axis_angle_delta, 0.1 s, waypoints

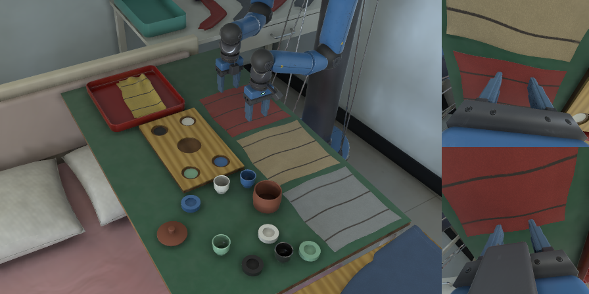R 419 46 38, 1 0 -100, 100 2 1, 56. L 414 244 38, 1 0 -100, 100 2 1, 55. Base. Camera 1183 1352 1097, -36 -64 -67, -88 48 2

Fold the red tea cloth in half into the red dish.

right position: -0.2 0.1 -0.3; rotation: 0.31 0.95 0.00 0.2
left position: -0.1 0.1 -0.3; rotation: 0.35 0.94 0.03 0.2
base: 0.0 0.0 0.0
